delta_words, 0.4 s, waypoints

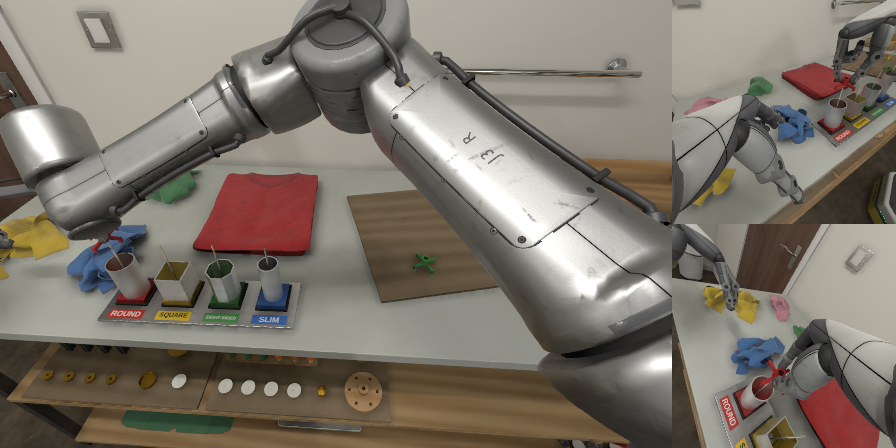R -404 355 406, -10 99 2, -54 -7 84, 4, tips 16 35 134, 17 64 135, 7 47 70, -11 45 63. L -620 390 354, 48 87 -15, -30 0 -95, 104, tips 9 10 133, 25 -112 135, 7 -113 135, -11 -113 131. Base. Head -15 40. Camera 537, 0 64 77, 100 0 0

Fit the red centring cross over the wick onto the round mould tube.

R left 1 down 44 near 1 ccw 2 close 4t500507498i501493498m500500501r500500500 L right 0 B500500500
